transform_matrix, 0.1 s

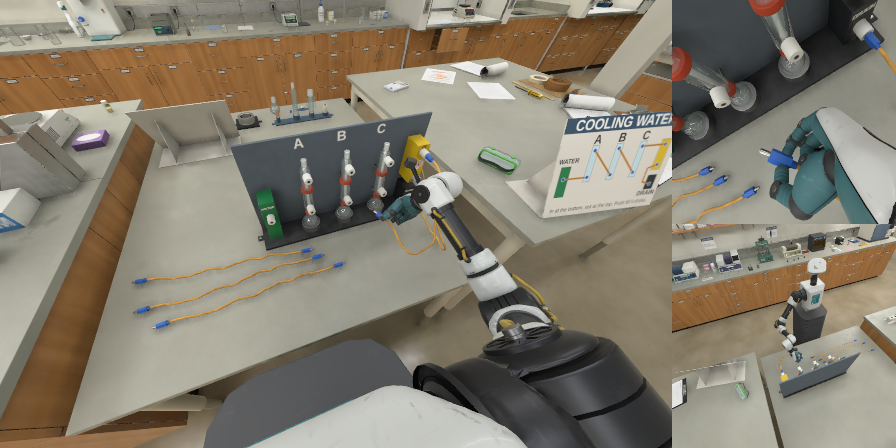R 482 -325 159, 4 80 -60, 61 -50 -62, 3, tips 18 33 107, 18 58 107, 6 45 63, -10 43 56, -22 42 51. Base. Head -19 49. Camera 76 -31 708, 61 -22 -77, -33 -94 0
matrix: 0.795 0.606 0.044 0.482 0.336 -0.498 0.800 -0.325 0.506 -0.621 -0.599 0.159; gripper: 0.003; thumb: 0.018 0.033 0.107; index: 0.018 0.058 0.107; middle: 0.006 0.045 0.063; ring: -0.010 0.043 0.056; little: -0.022 0.042 0.051
base: 0.000 0.000 0.000
head: -0.336 0.849

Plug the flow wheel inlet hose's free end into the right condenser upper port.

matrix: 0.869 0.482 0.111 0.497 0.197 -0.544 0.816 -0.341 0.454 -0.687 -0.568 0.179; gripper: 0.000; thumb: 0.018 0.043 0.101; index: 0.020 0.048 0.103; little: -0.021 0.041 0.051
head: -0.338 0.849
